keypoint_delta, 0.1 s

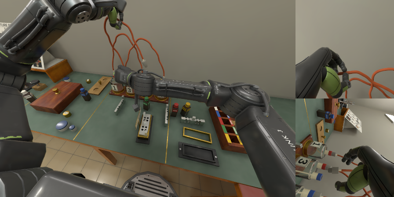R -105 283 441, 6 44 90, -98 -12 12, 53, tips 15 13 125, 24 81 125, 6 81 125, -10 40 66, -21 39 60. L -107 65 503, 16 71 69, -15 71 -69, 0, tips 18 -34 107, 19 -52 109, 7 -45 63, -10 -43 56, -22 -41 51. Base. Head 13 45. Camera 507, 0 71 71, 100 0 0

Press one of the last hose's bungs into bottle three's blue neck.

R500500500504500499495499501t500500500i500500500m500500500r500500499l500500500 L500500500t500495496i501507495m500500500r500500500l500500500 B500500500 E499500
